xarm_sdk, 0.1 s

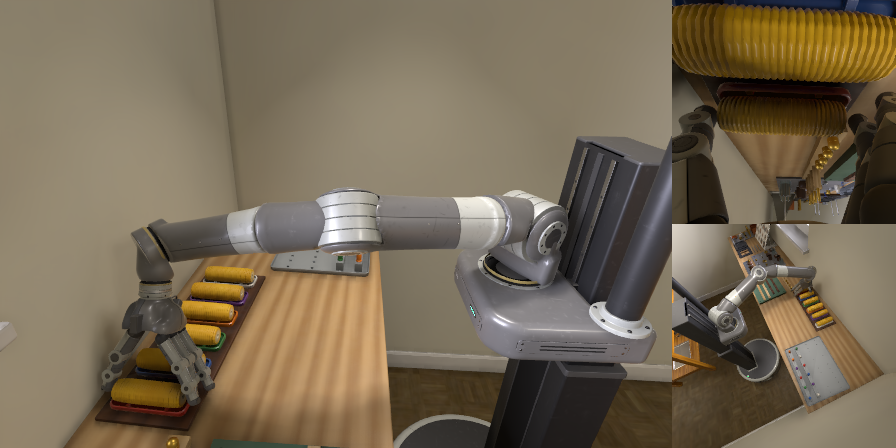R 799 179 53, 3 42 -91, -100 7 0, 152, tips 0 -89 177, 30 105 172, 0 87 179, -30 103 172. Base. Camera 413 692 660, 4 -90 -43, -100 -4 1
arm.set_servo_cartesian([798.8, 179.4, 52.5, 179.8, 25.0, -94.4])
arm.set_gripper_position(850)
arm.move_thumb(0.0, -88.7, 177.0)
arm.move_index(30.3, 105.2, 171.8)
arm.move_middle(0.0, 86.9, 178.7)
arm.move_ring(-30.3, 103.4, 172.3)
base.move(0.0, 0.0, 0.0)

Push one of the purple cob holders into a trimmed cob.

arm.set_servo_cartesian([798.9, 179.5, 52.3, 179.8, 25.0, -94.4])
arm.move_thumb(0.0, -90.9, 176.6)
arm.move_index(30.3, 120.3, 160.8)
arm.move_middle(0.0, 88.8, 178.8)
arm.move_ring(-30.3, 119.4, 161.3)
